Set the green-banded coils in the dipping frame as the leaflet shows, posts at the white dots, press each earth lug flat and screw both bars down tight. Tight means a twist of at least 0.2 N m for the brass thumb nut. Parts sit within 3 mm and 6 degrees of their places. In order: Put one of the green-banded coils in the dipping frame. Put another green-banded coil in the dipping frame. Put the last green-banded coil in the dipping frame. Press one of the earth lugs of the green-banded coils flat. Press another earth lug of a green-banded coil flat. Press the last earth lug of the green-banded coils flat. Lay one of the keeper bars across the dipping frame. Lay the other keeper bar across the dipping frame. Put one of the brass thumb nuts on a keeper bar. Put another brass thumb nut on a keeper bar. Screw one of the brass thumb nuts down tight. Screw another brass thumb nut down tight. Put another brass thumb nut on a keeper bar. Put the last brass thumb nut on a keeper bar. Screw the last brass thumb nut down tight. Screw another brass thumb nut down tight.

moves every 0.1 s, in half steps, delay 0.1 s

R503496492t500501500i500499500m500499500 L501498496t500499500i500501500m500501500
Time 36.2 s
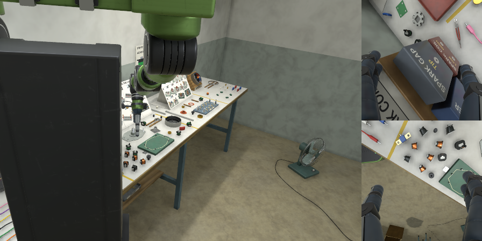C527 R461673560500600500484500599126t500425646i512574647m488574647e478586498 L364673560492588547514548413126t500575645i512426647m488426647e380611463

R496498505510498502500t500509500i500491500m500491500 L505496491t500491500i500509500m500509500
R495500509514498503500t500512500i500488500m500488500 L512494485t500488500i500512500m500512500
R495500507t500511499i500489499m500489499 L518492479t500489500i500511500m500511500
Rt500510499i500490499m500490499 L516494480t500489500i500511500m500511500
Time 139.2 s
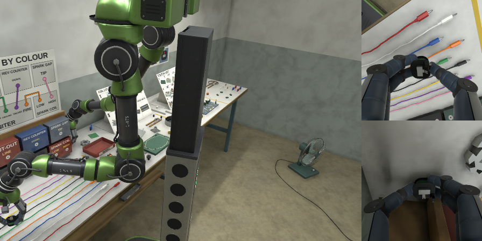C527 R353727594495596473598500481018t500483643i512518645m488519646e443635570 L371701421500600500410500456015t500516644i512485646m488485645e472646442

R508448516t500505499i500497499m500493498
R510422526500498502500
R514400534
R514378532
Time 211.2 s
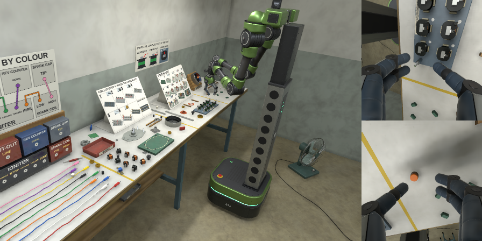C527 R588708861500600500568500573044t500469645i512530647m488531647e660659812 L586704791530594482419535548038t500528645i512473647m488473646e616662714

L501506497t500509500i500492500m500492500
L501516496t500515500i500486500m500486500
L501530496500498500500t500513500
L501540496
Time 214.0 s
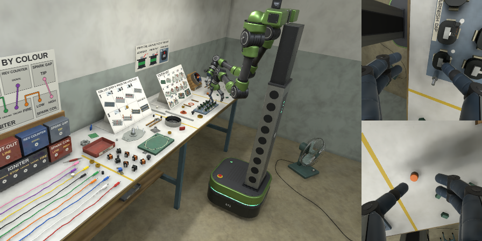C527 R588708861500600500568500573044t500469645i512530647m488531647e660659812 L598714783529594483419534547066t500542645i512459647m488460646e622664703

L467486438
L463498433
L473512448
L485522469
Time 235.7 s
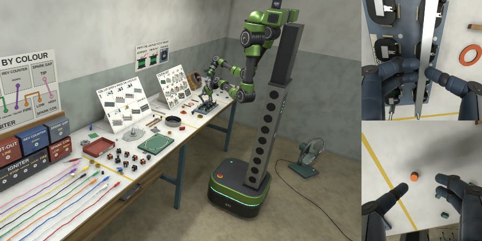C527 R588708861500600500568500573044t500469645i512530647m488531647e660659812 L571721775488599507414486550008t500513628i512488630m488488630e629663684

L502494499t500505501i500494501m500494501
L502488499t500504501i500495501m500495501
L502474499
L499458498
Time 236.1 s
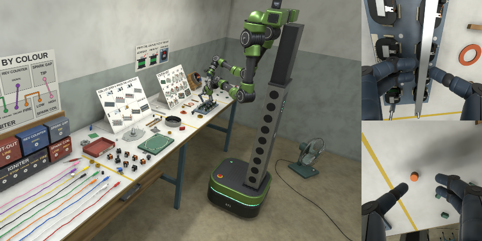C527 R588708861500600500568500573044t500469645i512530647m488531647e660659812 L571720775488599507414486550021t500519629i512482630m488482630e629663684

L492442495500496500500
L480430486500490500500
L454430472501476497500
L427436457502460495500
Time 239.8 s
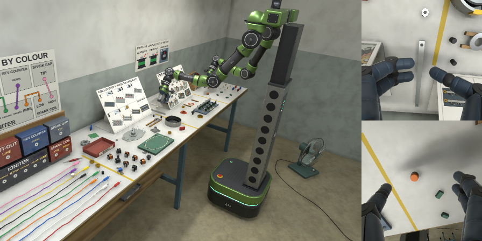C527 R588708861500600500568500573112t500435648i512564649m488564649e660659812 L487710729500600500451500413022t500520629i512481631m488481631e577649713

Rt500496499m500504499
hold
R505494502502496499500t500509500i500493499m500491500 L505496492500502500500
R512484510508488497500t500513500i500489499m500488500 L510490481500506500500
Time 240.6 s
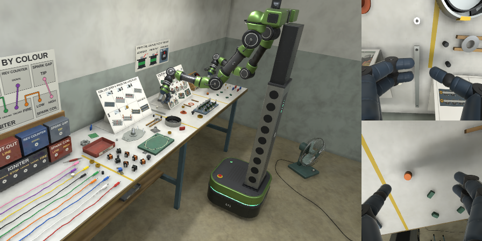C527 R590705864502600506560494580099t500441646i512558647m488558647e660659812 L489707723500600500444500417022t500520629i512481631m488481631e580652710

R520476520511480496500t500511500i500489500m500489500 L547464383500548500500
R513486512507488495500t500511496i500489497m500489496 L544470388500546500500
Rt500511491i500489492m500489491 L535476410500536500500
Rt500513485i500488486m500487485 L525484435498526501500
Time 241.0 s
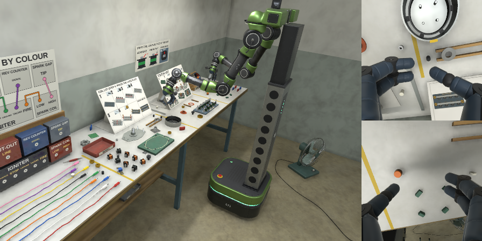C527 R593701868503599513550488586066t500458642i512541644m488541643e659658814 L497702704500600501424501435022t500520629i512481631m488481631e594659700

Rt500512488i500488487m500488488 L515490460498516501500
Rt500511493i500489492m500489493 L510496479
Rt500510497i500490496m500490497 L505498490500504500500
Rt500506499i500494499m500494499
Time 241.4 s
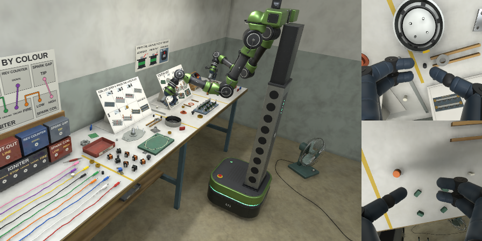C527 R593701868504599513550487586040t500471630i512528631m488528631e659658814 L498701699500600500420500440022t500520629i512481631m488481631e597660699

Rt500506500i500495500m500495500
Rt500502499i500499500m500499500
Rt500504498i500497499m500497499
Rt500502499i500499499m500499499
Rt500504499i500497499m500497499
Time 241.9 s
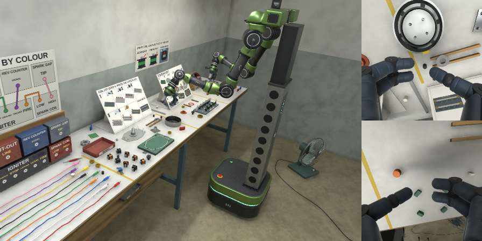C527 R593701868504599513550487586025t500479628i512522630m488521630e659658814 L498701699500600500419500441022t500520629i512481631m488481631e597660699

R503500501t500500501i500498501m500499501
Rt500501500i500498500m500498500
Rt500498501i500500501m500500501
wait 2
B500501500
B500505500
B501511500
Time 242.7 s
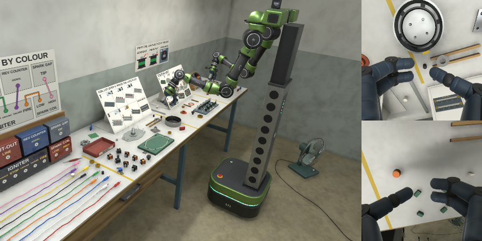C527 R593701868504599513550487586025t500478629i512521631m488520631e659658814 L498701699500600500419500441022t500520629i512481631m488481631e597660698

B501518500
B502525500
B502531499
B503537499
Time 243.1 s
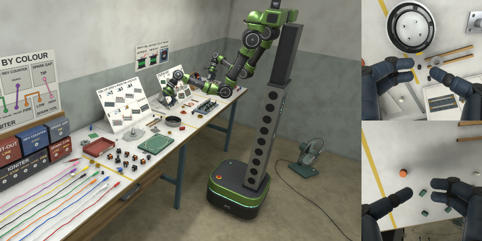C527 R590701863504599512550488586025t500478629i512521631m488520631e655658808 L495701694500600500419500441022t500520629i512481631m488481631e593660693

B503542499
B504547500
B504552500
B504556499
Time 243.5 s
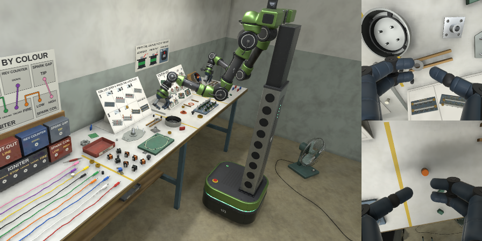C527 R580701849504599513550487586025t500478629i512521631m488520631e645658795 L485701680500600500419500441022t500520629i512481631m488481631e583660679

B504560499
B505564499
B505567500
B505569499
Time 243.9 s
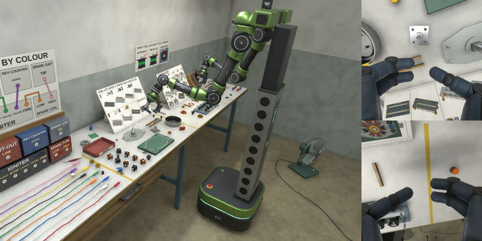C527 R566701829504599513550487585025t500478629i512521631m488520631e631658775 L470701660500600500419500441022t500520629i512481631m488481631e569660659

B505571499
B505573499
B505573499
B506573499
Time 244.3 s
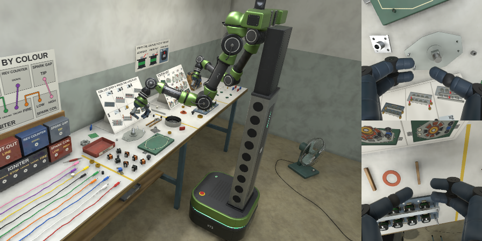C527 R549701805504599513551487585025t500478629i512521631m488520631e614658751 L453701637500600500419500441022t500520629i512481631m488481631e551660636

B506573499
B505573499
B505571499
B505569500
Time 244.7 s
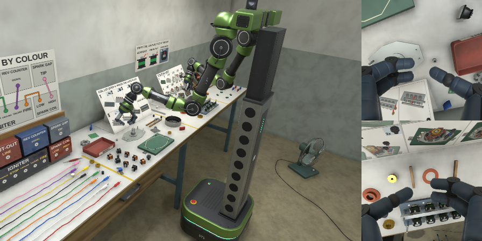C527 R531701781504599513551487585025t500478629i512521631m488520631e596658726 L435701612500600500419500442022t500520629i512481631m488481631e533660611

B505566500
B505563499
B505559499
B504555499
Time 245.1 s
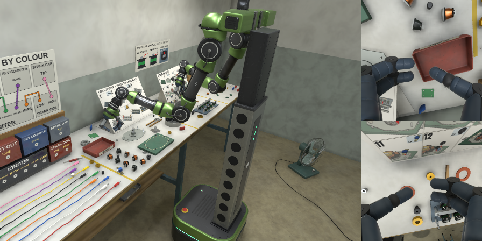C527 R513701756504599513551487585025t500478629i512521631m488520631e576658699 L416701588500600500419500442022t500520629i512481631m488481631e513660584

B503550499
B503545499
B503540500
B503535500
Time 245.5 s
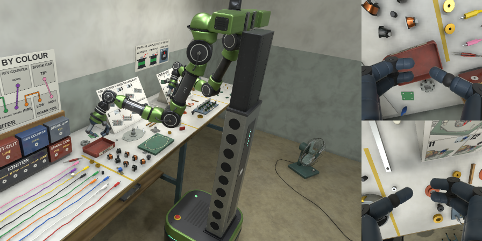C527 R503701741504599513551487585025t500478629i512521631m488520631e568658686 L405701573500600500419500442022t500520629i512481631m488481631e504660572

B502529500
B502523500
B501517500
B501510500
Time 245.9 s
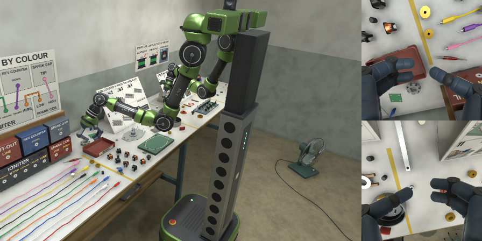C527 R495701731504599513551487585025t500478629i512521631m488520631e560658676 L398701563501600500419501442022t500520629i512481631m488481631e497660562

hold
hold
R501500504 L504498500
R488502507 L505508496
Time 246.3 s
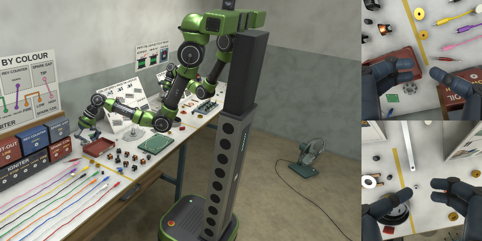C527 R494701729504599513551487585025t500478629i512521631m488520631e558658674 L396701561500600500419500442022t500520629i512481631m488481631e495660560

R468506512500498500500 L506522489
R440516523499496498500 L511536483500498500500
R417526536499496496500 L513542482
R401534544497496497500 L513542484
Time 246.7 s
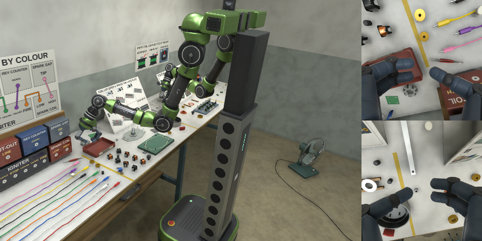C527 R490702731504599512551487585025t500478629i512521631m488520631e555657677 L397703560500600500419500442022t500520629i512481631m488481631e496660559

R402538546497496499500 L512536487
R420532537497496499500 L509524490
R443524524 L508514493
R468512512 L505504496
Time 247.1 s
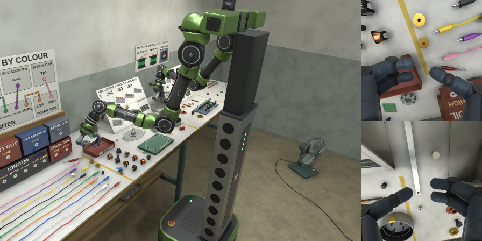C527 R475708738506599511548488587025t500478629i512521631m488520631e543648687 L399710558500600500419500441022t500520629i512481631m488481631e499661559

hold
hold
hold
R502500499
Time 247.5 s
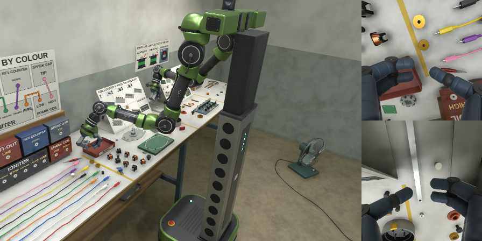C527 R471710739506599511548488587025t500478629i512521631m488520631e539644689 L399710558500600500419500441022t500520629i512481631m488481631e499661558

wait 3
R501498497 L501498497
L499498498
hold
R501498497 L499498498
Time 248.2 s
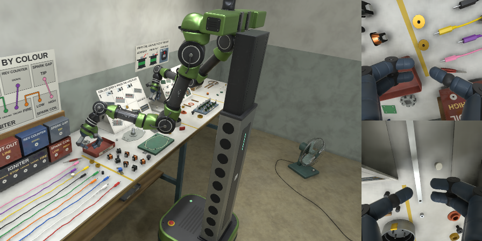C527 R471710739506599511548488587025t500478629i512521631m488520631e539644689 L399710558500600500419500441022t500520629i512481631m488481631e499661558

hold
hold
R503508497
R503522497
R502542495
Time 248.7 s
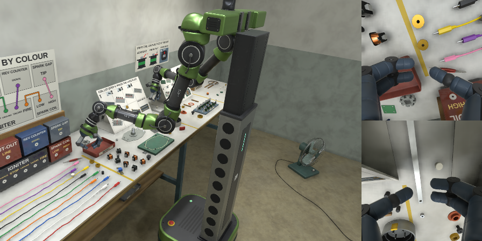C527 R471710739506599511548488587025t500478629i512521631m488520631e539644689 L399710557500600500419500441022t500520629i512481631m488481631e499661558

R502558495
R502570495
R502574495
R502566495
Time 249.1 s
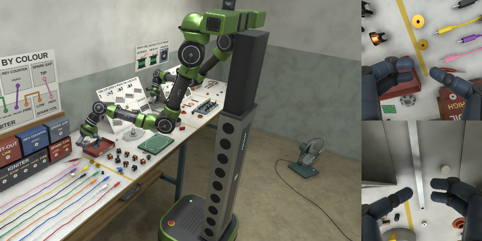C527 R471719738506599510548488587025t500478629i512521631m488520631e538644690 L399710557500600500419500441022t500520629i512481631m488481631e499661558

R503556497
R503544497
R503534497
R502522499
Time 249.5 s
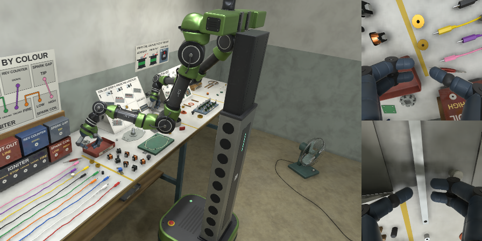C527 R471729738506599510548488587025t500478629i512521631m488520631e536641692 L399710557500600500419500441022t500520629i512481631m488481631e499661558

R502514499
hold
hold
R502502499
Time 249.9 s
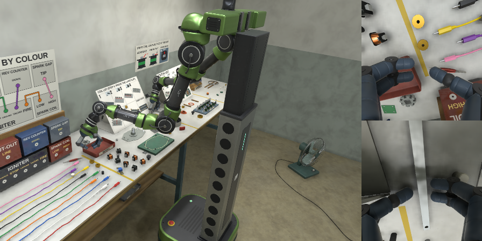C527 R471731738506599510548488587025t500479629i512521631m488520631e534640693 L399710557500600500419500441022t500520629i512481631m488481631e499661558

hold
hold
hold
R502500499t500503501i500496500m500495500
Rt500504501i500495500
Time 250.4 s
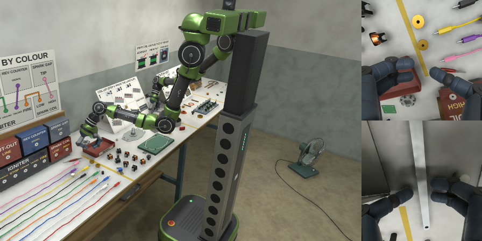C527 R471731738506599510548488587024t500479629i512521631m488520631e534639693 L399710557500600500419500441022t500520629i512481631m488481631e499661558

Rt500504501i500495500m500495500
Rt500504501i500495500m500495500
Rt500504501i500495500m500495500
Rt500504501i500495500m500500499
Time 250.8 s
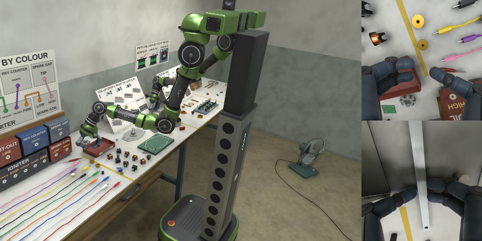C527 R471731738506599510548488587012t500485629i512515631m488514631e534639693 L399710557500600500419500441022t500520629i512481631m488481631e499661558

Rt500500501i500495499
Rt500503498i500497498m500496498
R504496499
R504492499
R504486499t500503498
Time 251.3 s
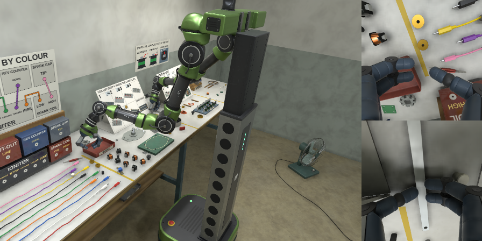C527 R471731738506599511548488587009t500486629i512512631m488512630e534639693 L399710557500600500419500441022t500520629i512481631m488481631e499661558

R504480499
R504470499
R504458499t500502500i500498500m500498500
R502444499t500502500m500498500
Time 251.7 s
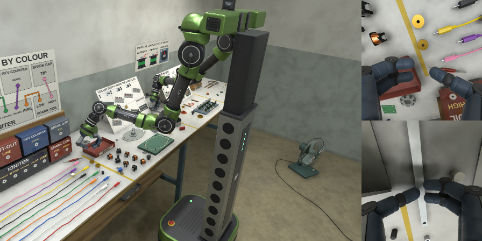C527 R471727738506599511548488587003t500489627i512510629m488509629e536642691 L399710557500600500419500441022t500520629i512481631m488481631e499661558

R502430499t500502502i500496501m500497501
R501424497t500502502m500496501
R501422497t500503502i500496501m500496501
R503434497t500501500i500499500m500499500
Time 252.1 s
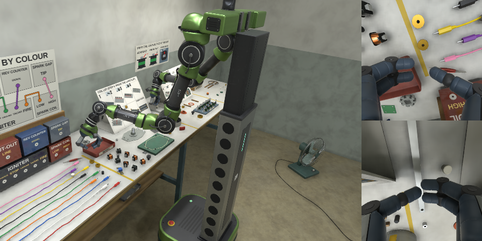C527 R471718738506599511548488587000t500492629i512507630m488506630e538644689 L399710557500600500419500441022t500520629i512481631m488481631e499661558

R504450499t500506497i500495498m500496498
R502470499t500510493i500492495m500493495
Rt500511492i500491495m500491495
Rt500509494
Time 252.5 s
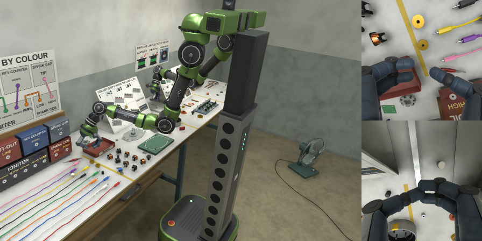C527 R471710738506599511548488587000t500497627i512503629m488503629e539645688 L399710557500600500419500441022t500520629i512481631m488481631e499661558

hold
Rt500507496i500494497m500494497
Rt500506496
Rt500506496i500495497m500495497
Rt500505497i500495498m500495498
Rt500506497
Rt500505497
Rt500504498i500496498m500496498
Rt500503498i500497498m500497498
hold
Rt500504498
Rt500505497
hold
Rt500504497
Rt500504498
hold
hold
hold
Rm500497499
Rt500503498
Ri500497499
Rm500497498
hold
Ri500498498m500498498
hold
Ri500497498
Rt500505497i500496498m500496498
hold
hold
Rt500503498i500497498m500497498
hold
hold
Rt500504498
hold
hold
hold
Rt500503498
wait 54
R502504499m500497499
R502510499t500497500i500503500m500503500
